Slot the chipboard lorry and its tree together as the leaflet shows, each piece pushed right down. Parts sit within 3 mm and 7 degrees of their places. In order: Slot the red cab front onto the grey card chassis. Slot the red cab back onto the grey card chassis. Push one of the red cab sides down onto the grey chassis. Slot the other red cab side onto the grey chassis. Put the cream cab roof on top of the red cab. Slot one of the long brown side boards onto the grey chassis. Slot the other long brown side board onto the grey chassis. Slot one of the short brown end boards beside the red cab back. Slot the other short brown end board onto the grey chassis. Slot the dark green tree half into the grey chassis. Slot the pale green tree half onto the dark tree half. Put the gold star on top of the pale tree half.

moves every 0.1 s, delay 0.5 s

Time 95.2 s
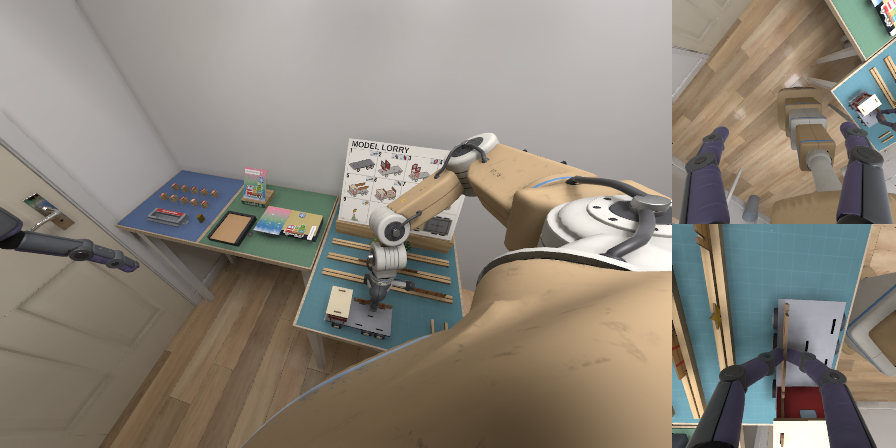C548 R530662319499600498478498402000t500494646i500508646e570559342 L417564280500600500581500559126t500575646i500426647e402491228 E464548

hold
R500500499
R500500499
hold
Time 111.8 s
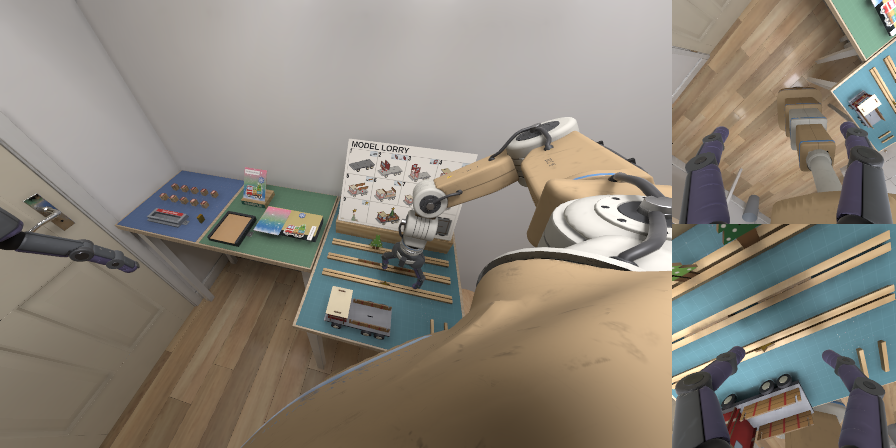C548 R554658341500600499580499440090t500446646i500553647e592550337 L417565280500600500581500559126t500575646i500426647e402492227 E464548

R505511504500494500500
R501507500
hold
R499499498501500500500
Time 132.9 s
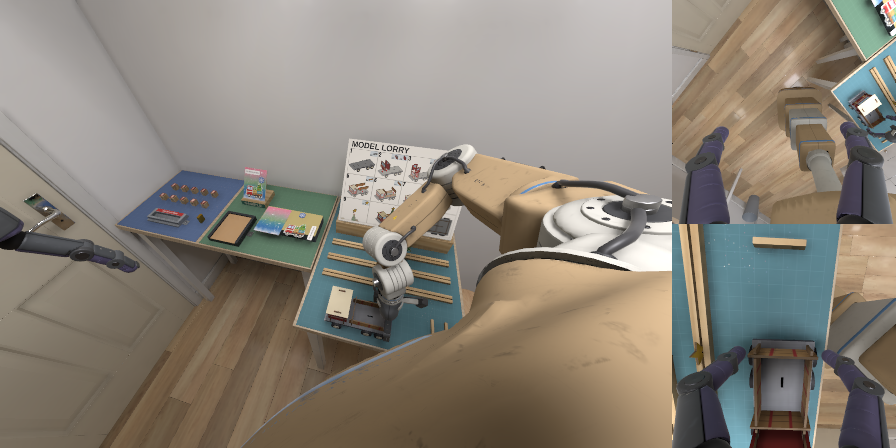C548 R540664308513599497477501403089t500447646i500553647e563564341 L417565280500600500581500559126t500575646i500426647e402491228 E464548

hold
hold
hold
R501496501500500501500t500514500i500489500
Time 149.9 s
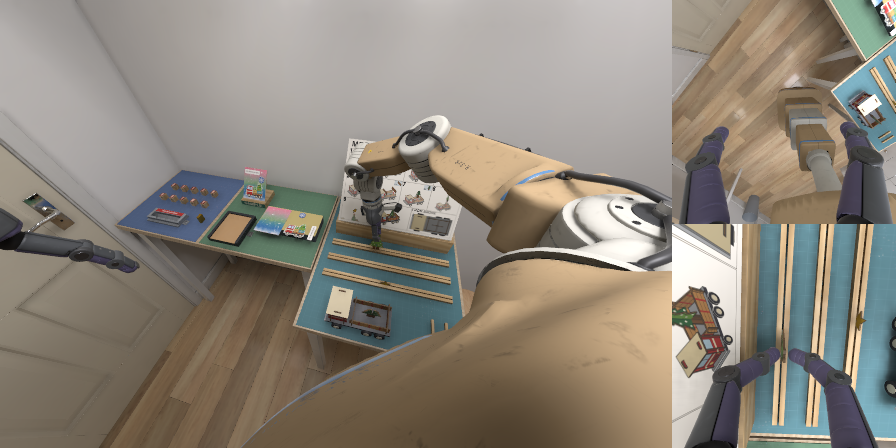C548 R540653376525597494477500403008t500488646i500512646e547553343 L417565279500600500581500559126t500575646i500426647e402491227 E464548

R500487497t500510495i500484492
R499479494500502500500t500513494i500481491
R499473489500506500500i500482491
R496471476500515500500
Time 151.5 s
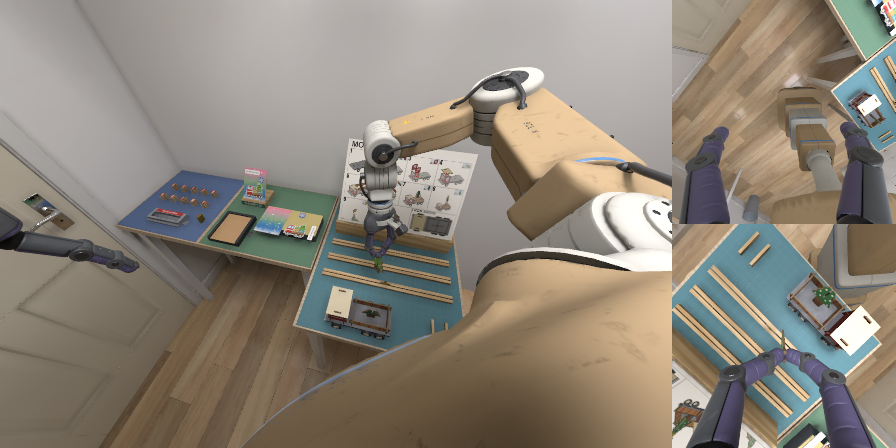C548 R533629338510597478410500457000t500493646i500507646e570535345 L417564279500600500581500559126t500575646i500426647e402491227 E464548

R496502474499517501500
R497507486499509500500
R499507494
R499504498
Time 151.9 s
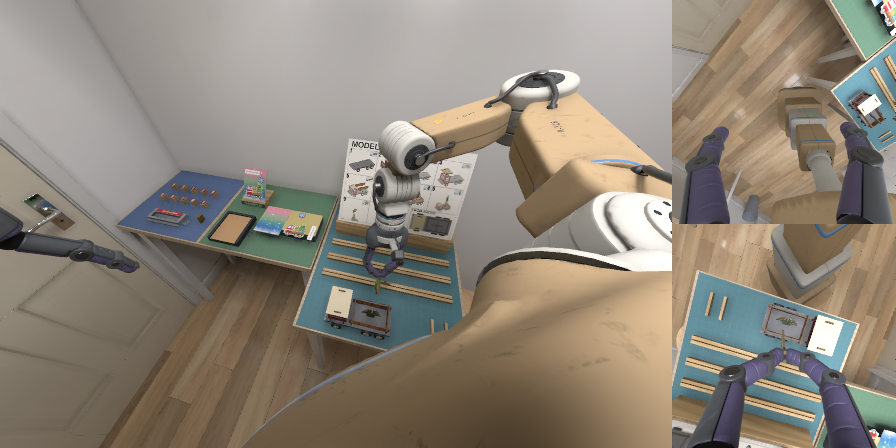C548 R530621319498597476400498502000t500493646i500507646e579534343 L417565280500600500581500559126t500575646i500426647e402491228 E464548

R500501498
hold
hold
hold
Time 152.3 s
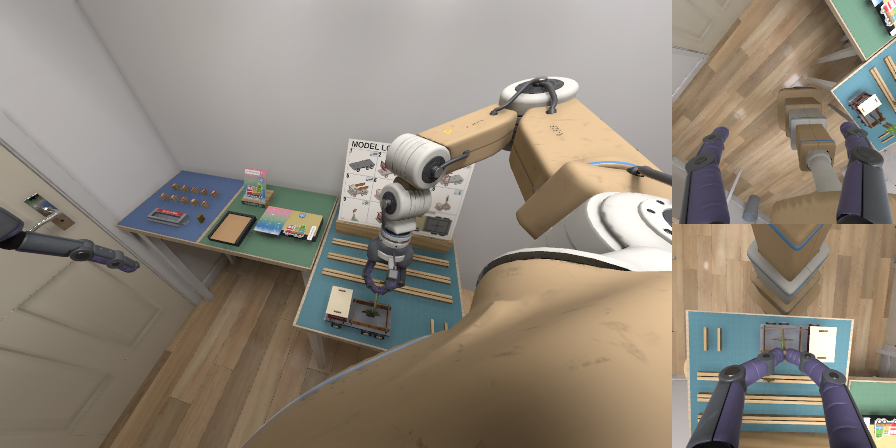C548 R528623310492597476403498523000t500493646i500507646e581536343 L417565280500600500581500559126t500575646i500426647e402492228 E464548

hold
hold
hold
hold
R500499499
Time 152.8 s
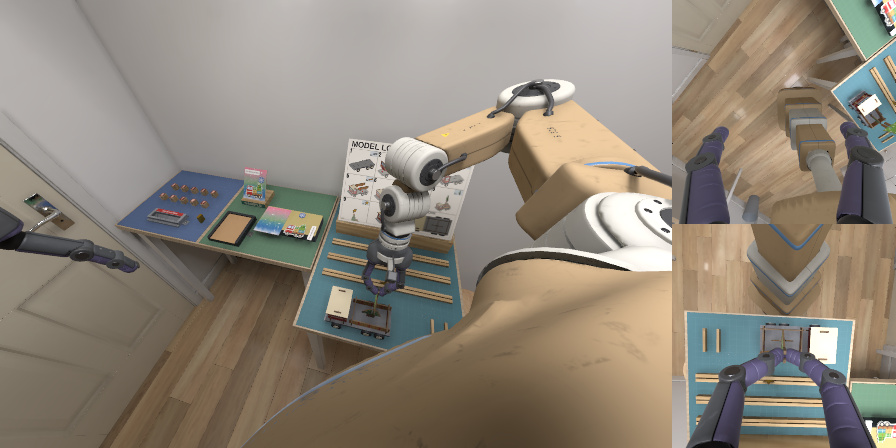C548 R528624310492597476403498523000t500493646i500507646e580537343 L417565280500600500581500559126t500575646i500426647e402491228 E464548

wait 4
R500500499501501502500
R500502499
R501503498
R500504498
R500505498
R500505499
R500504499
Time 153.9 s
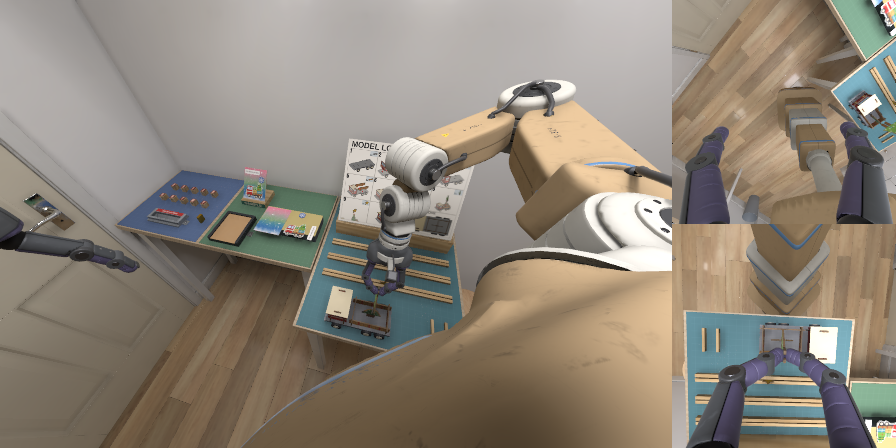C548 R528624310491597476403497523000t500493646i500507646e581538343 L417565280500600500581500559126t500575646i500426647e402491228 E464548

R500504498
R500504498
R500504498
R499505499
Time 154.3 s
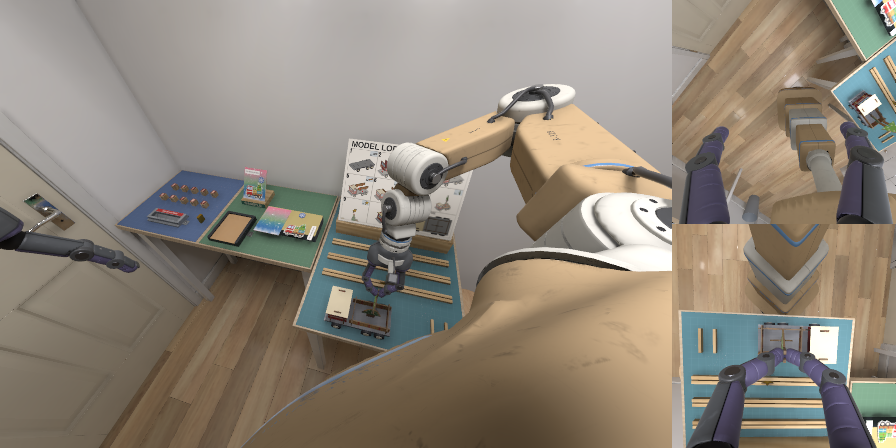C548 R528626310490597476403496523000t500493646i500507646e582539342 L417565280500600500581500559126t500575646i500426647e402491228 E464548

R499505499
R500504498
R500504498
R500504498
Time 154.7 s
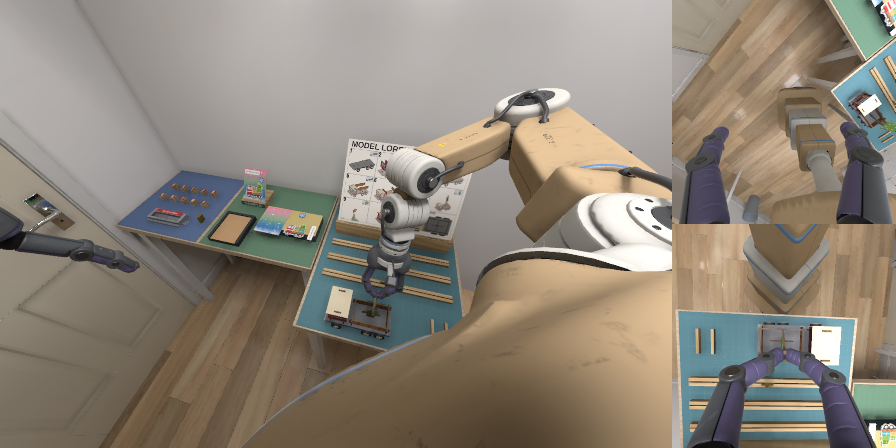C548 R528629310491597476403496523000t500493646i500507646e581540342 L417565280500600500581500559126t500575646i500426647e402491228 E464548

R500504499
R500504499
R500504498e497500501
R500503498
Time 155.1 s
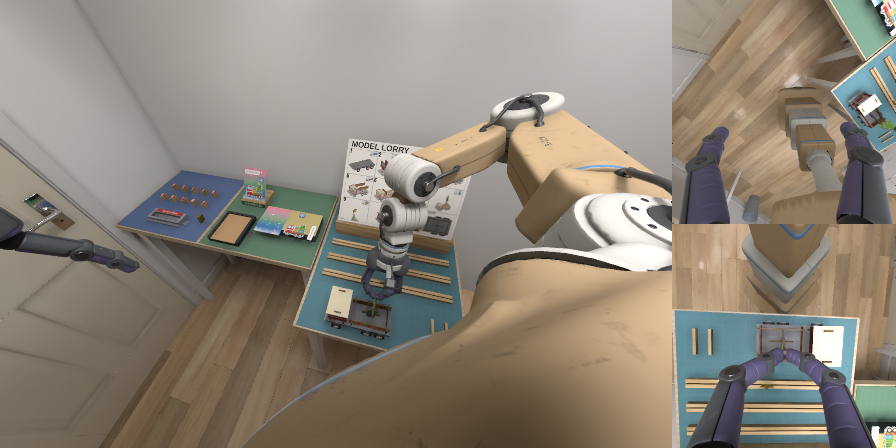C548 R528631310490597476403496523000t500493646i500507646e581542342 L417565280500600500581500559126t500575646i500426647e402491228 E464548

R500502499
R500502501
R501502502
R501503502
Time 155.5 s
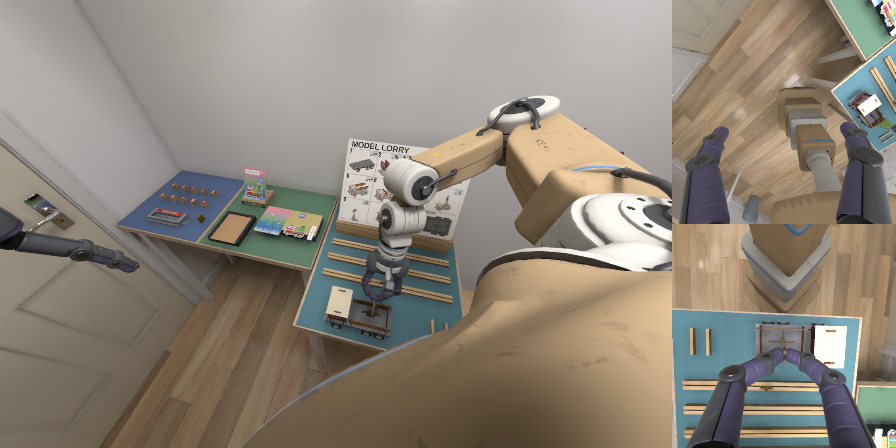C548 R528634310490597476403496523000t500493646i500507646e580543343 L417565280500600500581500559126t500575646i500426647e402491228 E464548

R501503500
R500504499
R500504499
R500504499
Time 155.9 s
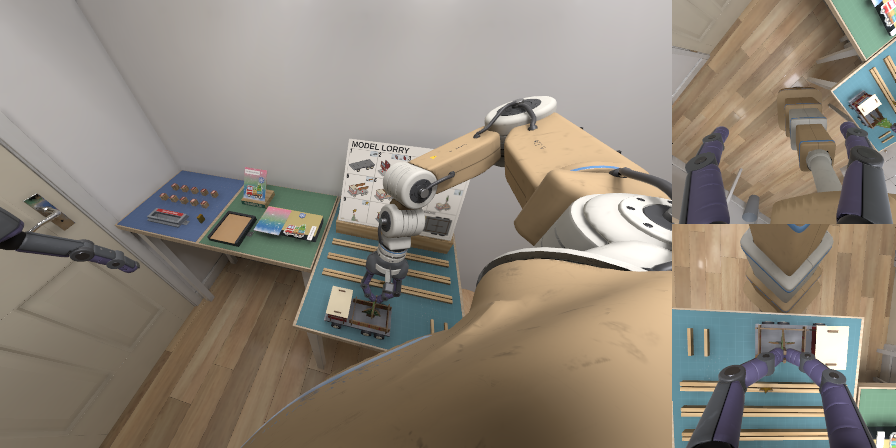C548 R528635311490597476403496523000t500493646i500507646e580544343 L417565280500600500581500559126t500575646i500426647e402492228 E464548

R500504499
R500504498
R500504498
R500505499
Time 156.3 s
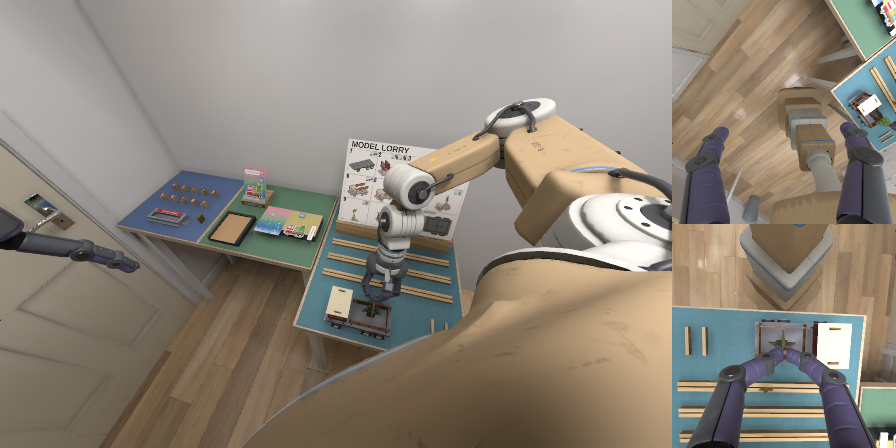C548 R529638312490597476403496523000t500493646i500507646e580545342 L417565280500600500581500559126t500575646i500426647e402492228 E464548

R499505499
R499504498
R500504498
R500504499
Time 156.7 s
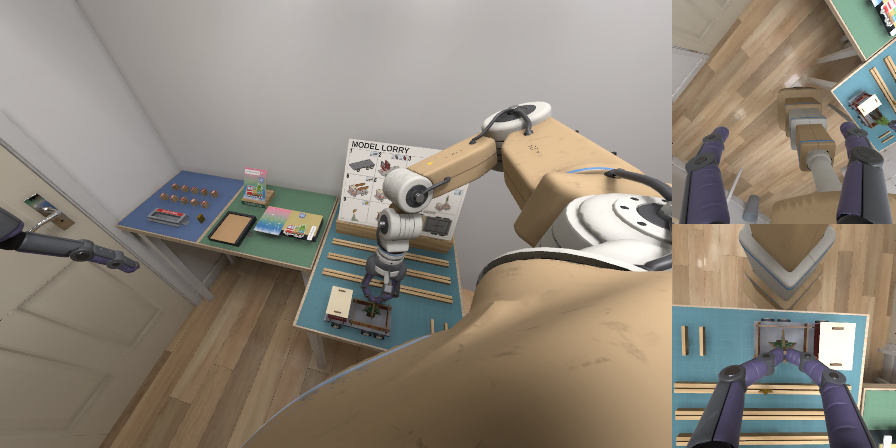C548 R529640312490597476403496523000t500493646i500507646e580546342 L417565280500600500581500559126t500575646i500426647e402492228 E464548

R500504499
R500503498
R500503498
hold
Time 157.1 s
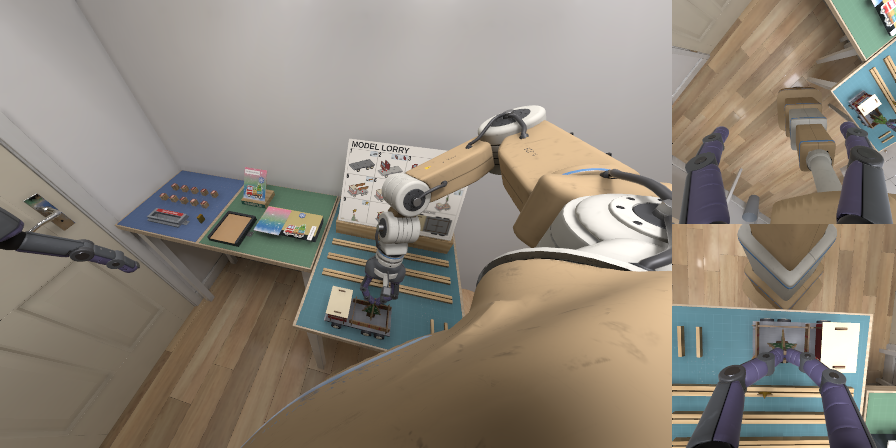C548 R529642312491597476403496523000t500493646i500507646e580547342 L417565280500600500581500559126t500575646i500426647e402492228 E464548

R500501499
hold
R500500498
R500500498
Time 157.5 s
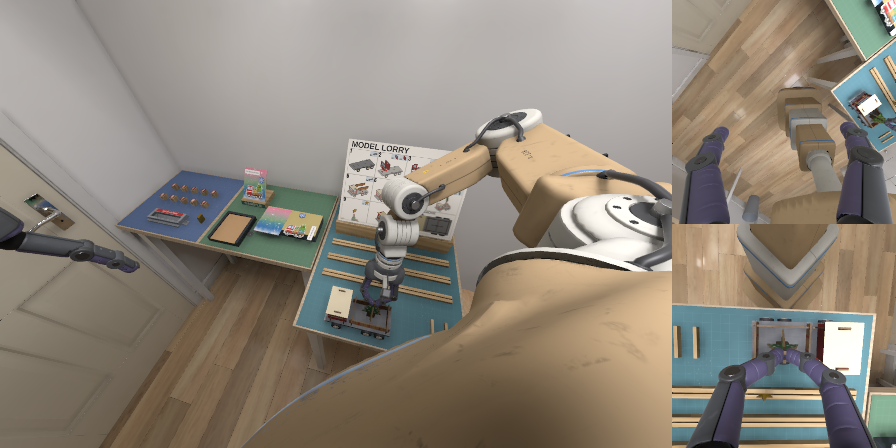C548 R529645312490597476403496523000t500493646i500507646e579549342 L417565280500600500581500559126t500575646i500426647e402492228 E464548

hold
R500500499
hold
hold
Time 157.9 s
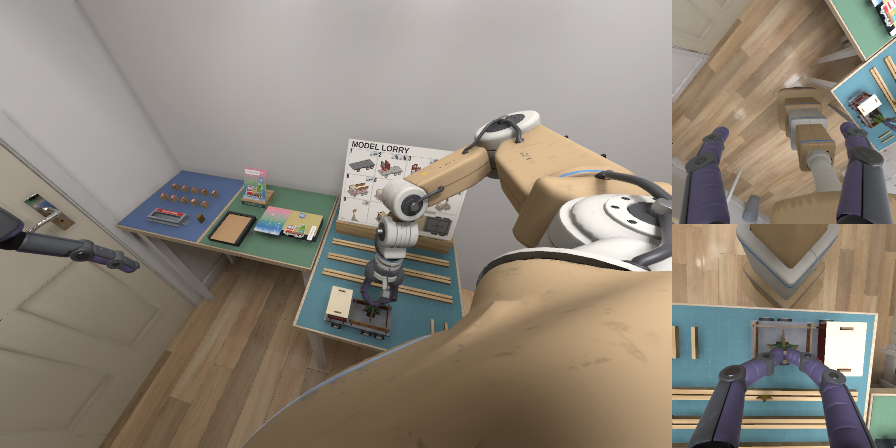C548 R529646312490597476403496523000t500493646i500507646e579549342 L417565280500600500581500559126t500575646i500426647e402492228 E464548

Rt500509496i500486493
Rt500503499i500495498
Rt500499500i500501500
Rt500497500i500503500
Rt500495500i500505500
Rt500492500i500507500
Rt500494500i500505500
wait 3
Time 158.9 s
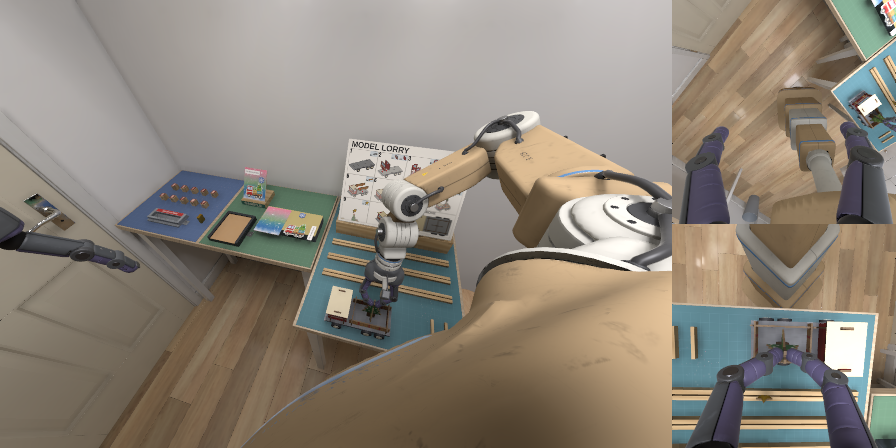C548 R529646312490597476403496523003t500491646i500510646e579549342 L417565280500600500581500559126t500575646i500426647e402492228 E464548

hold
hold
hold
R500493499
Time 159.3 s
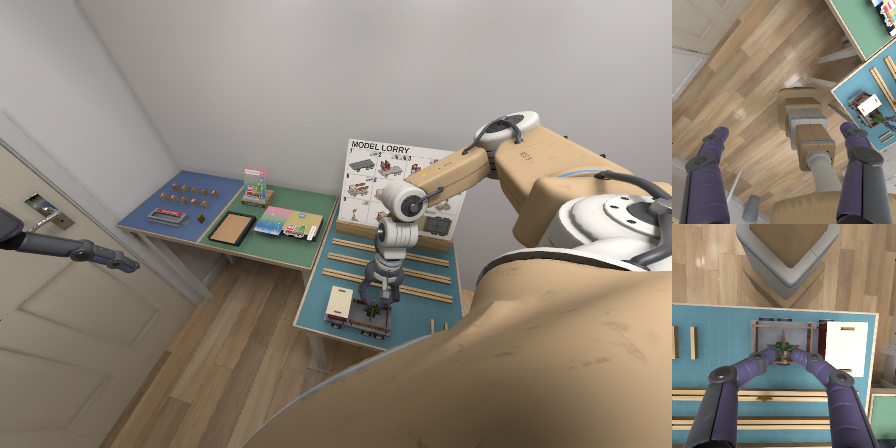C548 R529646312490597476403496523015t500484646i500515646e579550342 L417565280500600500581500559126t500575646i500426647e402492228 E464548

R500487499
R499479499500499500500
R500475500500497500500
R504481506501488499500
R507490512502477499500e490489504
R509501518502469499500e485493505
R510509520502467499500e486499504
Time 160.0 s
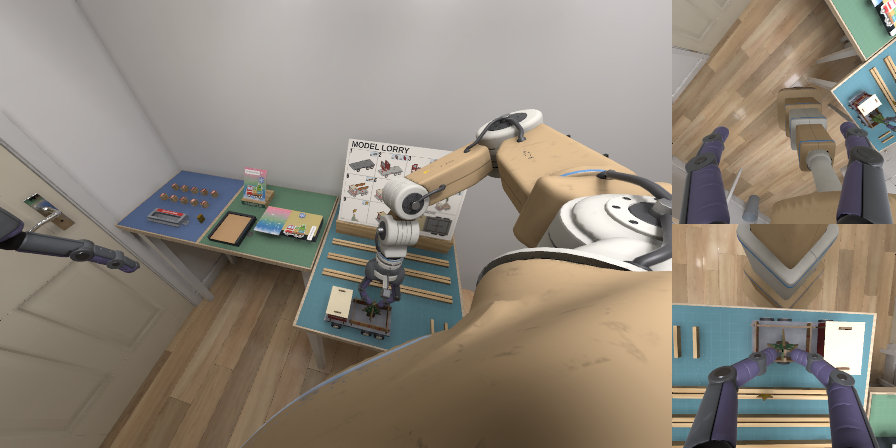C548 R529644312490597476403496523015t500484646i500515646e580548342 L417565280500600500581500559126t500575646i500426647e402492228 E464548

R511514520503466499500e484502504
R511517519504465500500
R511518520504464500500
R511518520503465501500
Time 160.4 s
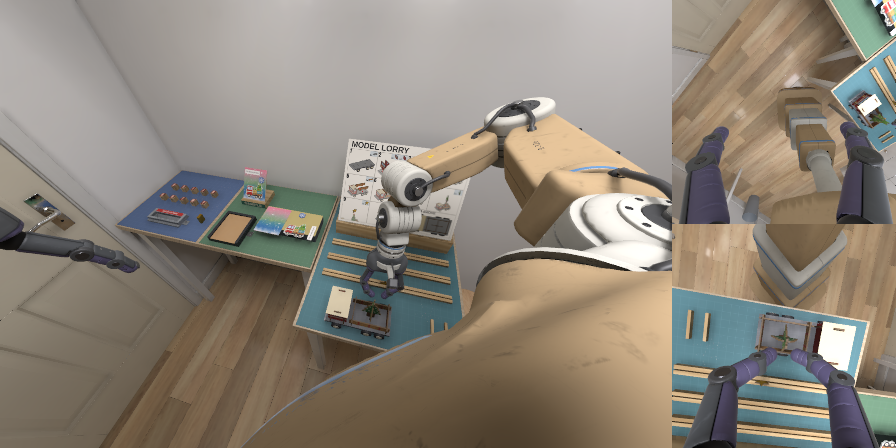C548 R531637316496597477400496500015t500484646i500515646e578543343 L417565280500600500581500559126t500575646i500426647e402492228 E464548

R512519520503465501500
R511518519503465501500
R511518518503467501500
R509518516503471502500e501511498
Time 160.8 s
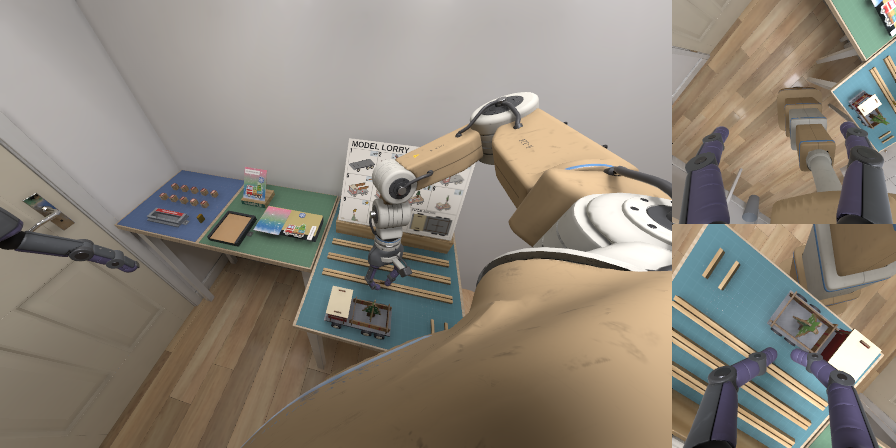C548 R535642324507598480410498457015t500484646i500515646e574543344 L417564280500600500581500559126t500575646i500426647e402491227 E464548

R508519513502476502500
R506518508501483501500
R503515504501491501500
R500510500
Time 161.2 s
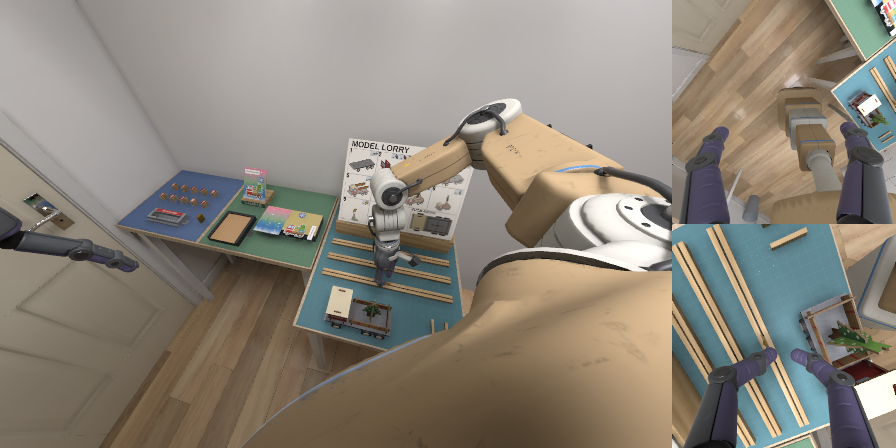C548 R541652335514599490447499415015t500484646i500515646e571547344 L417564280500600500581500559126t500575646i500426647e402491227 E464548

R500504499
hold
hold
R500498498
